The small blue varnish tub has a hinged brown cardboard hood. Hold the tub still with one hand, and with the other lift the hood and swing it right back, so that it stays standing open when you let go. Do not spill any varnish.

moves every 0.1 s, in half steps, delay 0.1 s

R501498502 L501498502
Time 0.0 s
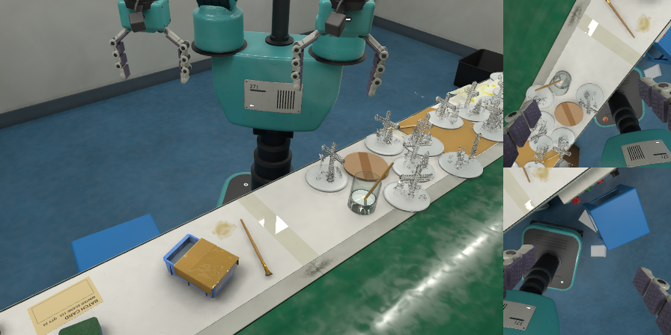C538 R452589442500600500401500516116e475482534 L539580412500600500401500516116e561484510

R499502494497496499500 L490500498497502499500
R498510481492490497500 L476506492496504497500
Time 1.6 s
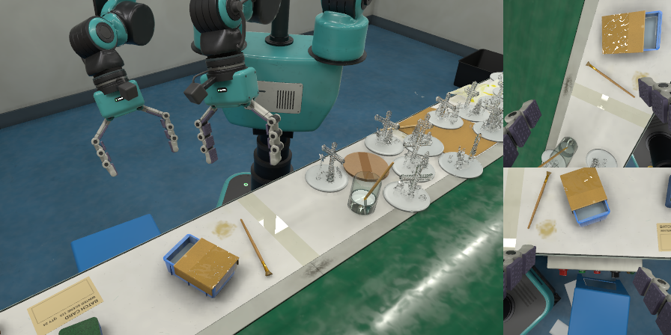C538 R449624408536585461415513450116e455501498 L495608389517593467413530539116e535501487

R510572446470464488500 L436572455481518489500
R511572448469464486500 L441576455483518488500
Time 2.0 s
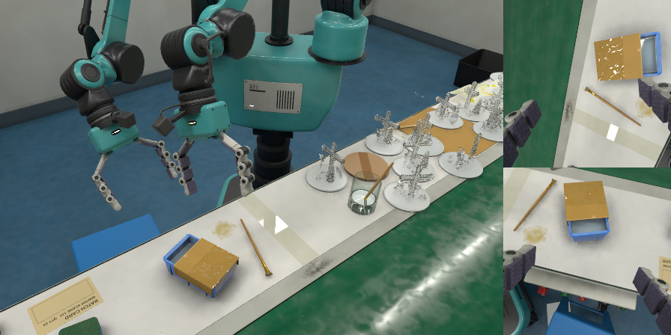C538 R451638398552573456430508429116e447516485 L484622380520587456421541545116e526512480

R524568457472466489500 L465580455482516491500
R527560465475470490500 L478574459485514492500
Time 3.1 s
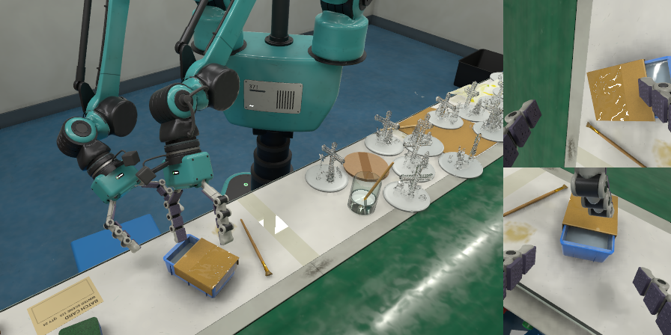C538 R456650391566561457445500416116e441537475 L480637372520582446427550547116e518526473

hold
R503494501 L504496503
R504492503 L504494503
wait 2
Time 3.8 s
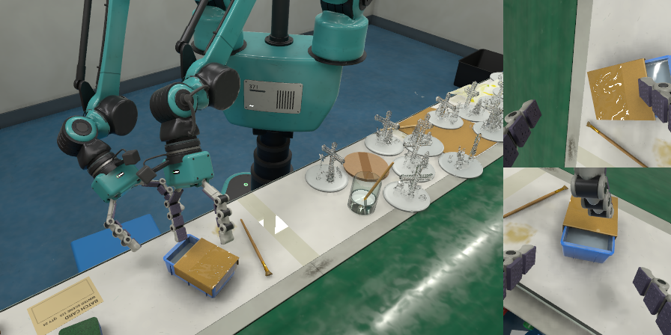C538 R456649391566561457445500416116e441536475 L480636372520582446427550547116e519526473

R509504496 L500502504499500498500
R518512491501500502488 L496510506
R530524483 L491520509
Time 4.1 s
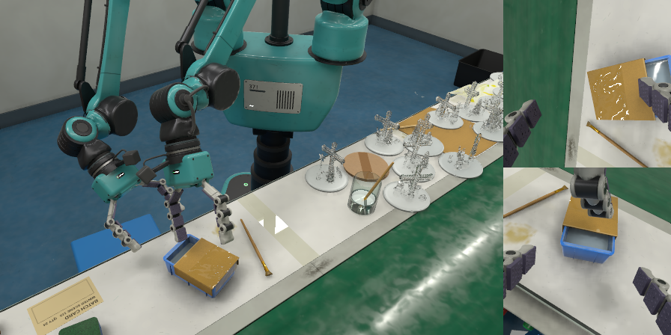C538 R457650391566561457445500416116e442537474 L480637372521581446428550547116e518527473

R538532477501500502476 L489528510
R541534474 L489530510
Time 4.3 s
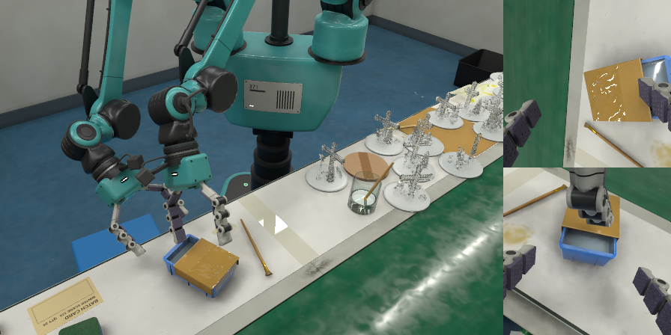C538 R459653389566562457445500416105e443539473 L479639373521581445428551547116e517528473

R535530476498502501481 L491530509500502500500
R528522484 L495522507
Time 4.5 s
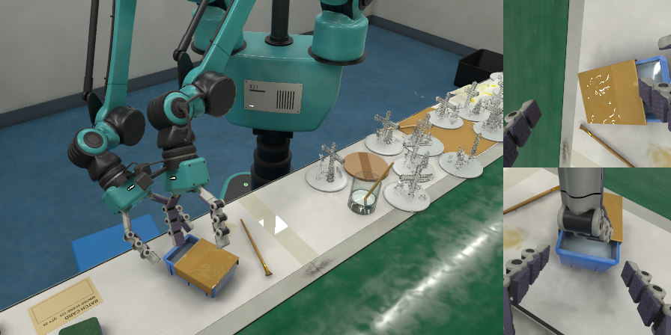C538 R463656387566562457445500416086e445542471 L478642374521581445428551547116e516530472

R520512490 L498514505
R511506495500500500500
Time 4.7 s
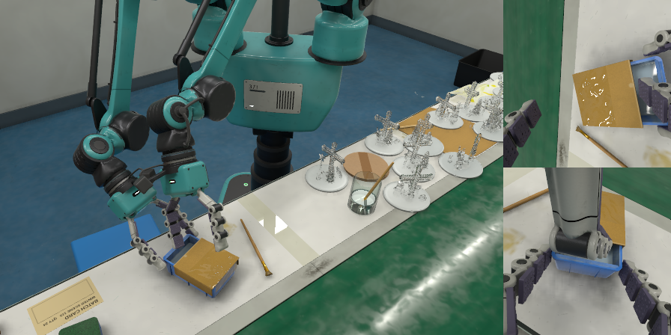C538 R464657385565562456445499417086e446543470 L477644374521581445428551548116e515531472

hold
R504498500
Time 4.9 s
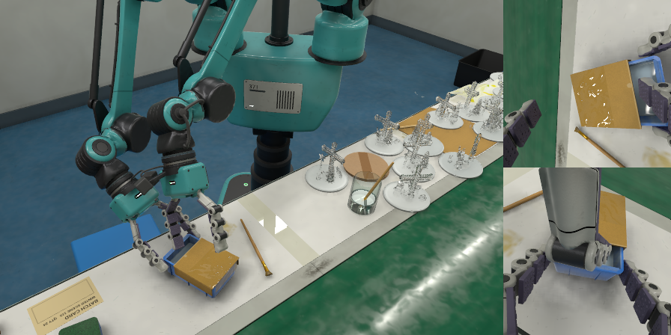C538 R465658385566562456445500417086e446544470 L477644374521581445428551548116e515532472

R503496501500500500497
hold
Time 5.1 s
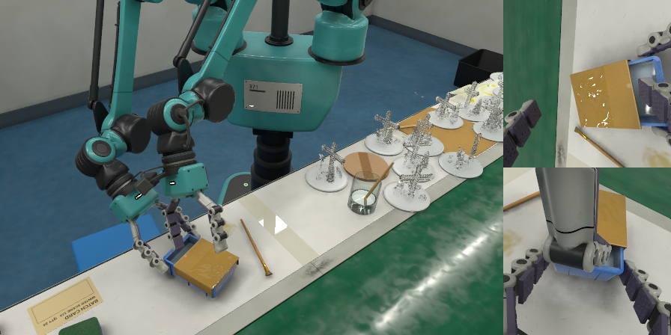C538 R465658385566562456445500417086e446544470 L477644374521581445428551548116e515532472

R503496501500500500487
hold
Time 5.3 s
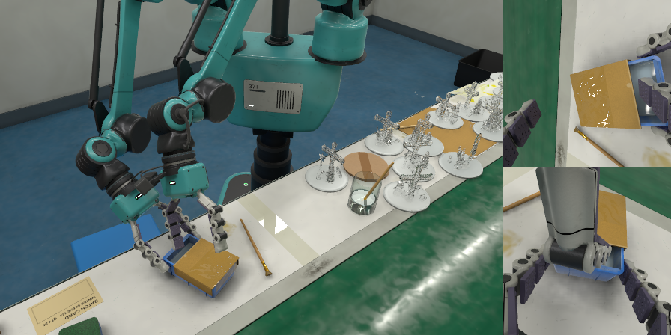C538 R465658385566562456445500417077e446544470 L477644374521581445428551548116e515532472

hold
hold
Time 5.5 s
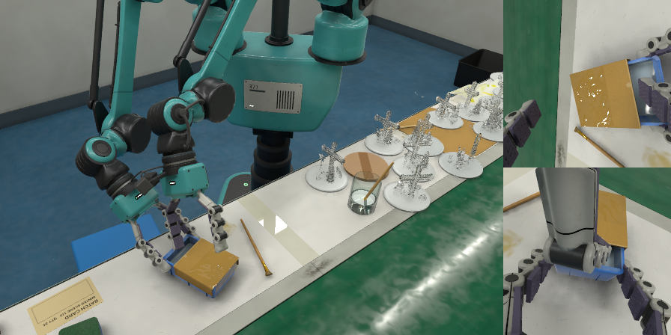C538 R465658385566562456445500417077e446544470 L477644374521581445428551548116e515532472

R501496502500500500495
hold
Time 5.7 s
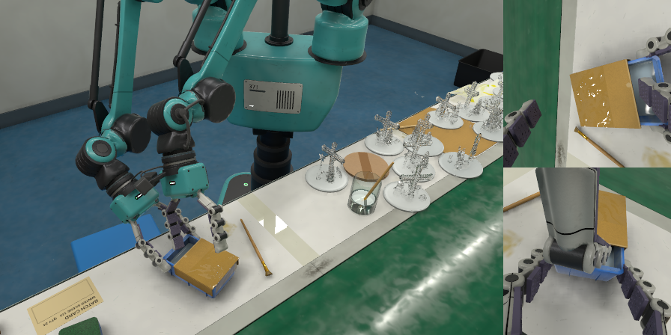C538 R465658385566562456445500417077e446544470 L477644374521581445428551548116e515532472

hold
L504508498498498501500
L506518495499498503500
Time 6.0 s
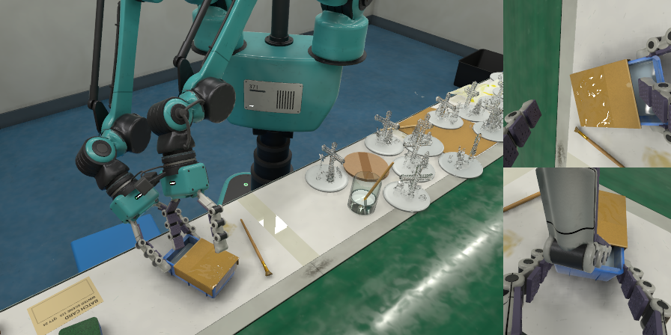C538 R465658385566562456445500417077e446544470 L477645374521581445428551548116e515532472

L510524493
R503496501 L512522492
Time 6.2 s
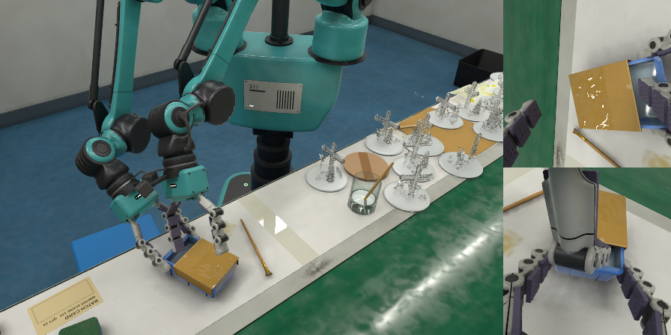C538 R465658385566562456445500417077e446544470 L478648373520581445427550547116e515534471

L511516495
L510508497
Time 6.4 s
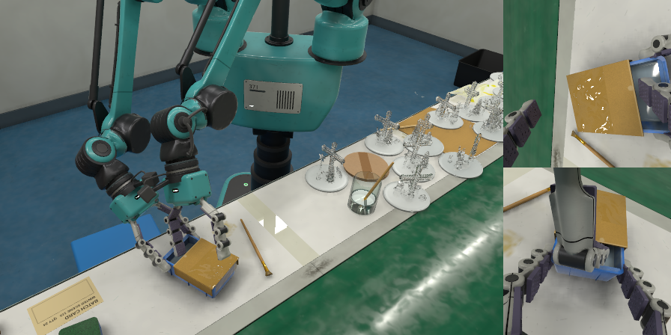C538 R465658385566562456445500417077e446544470 L479649373520581445427550547116e515535470

L510500497
L510496497
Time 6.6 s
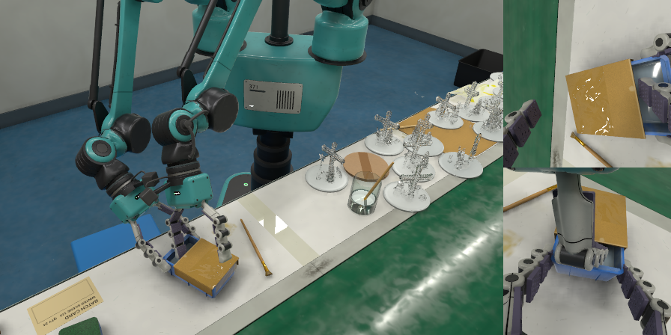C538 R465658385566562456445500417077e446544470 L479649372520581445427550547116e515535470

L508492498
L504486500
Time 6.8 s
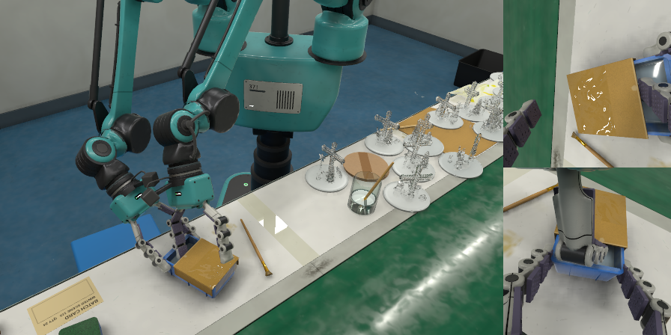C538 R465658385566562456445500417077e446544470 L480649372520581445427550547116e516535470

L503476501
L504464500
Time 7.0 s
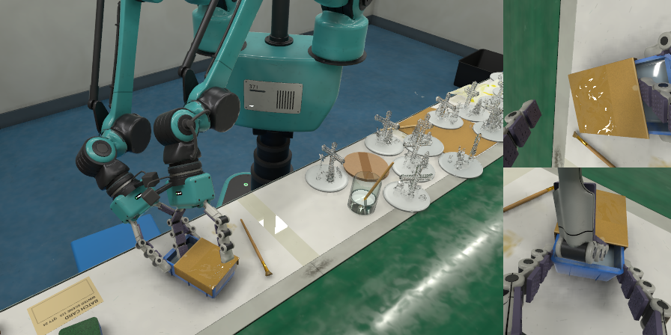C538 R465658385566562456445500417077e446544470 L480648372520581445427550547116e516534470

L510452497498500496500
L516440492497500493500
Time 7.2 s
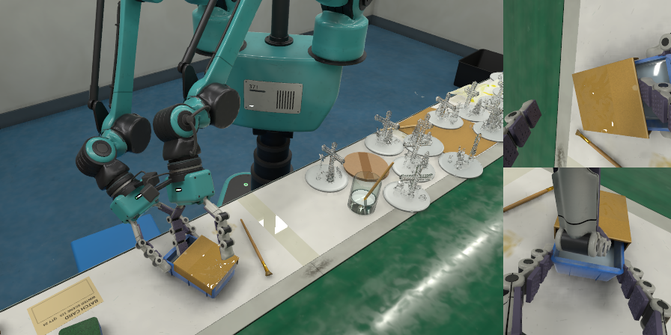C538 R465658385566562456445500417077e446544470 L480645372521581445427550547116e517532471

L525432488492500488500
L536426483491500486500
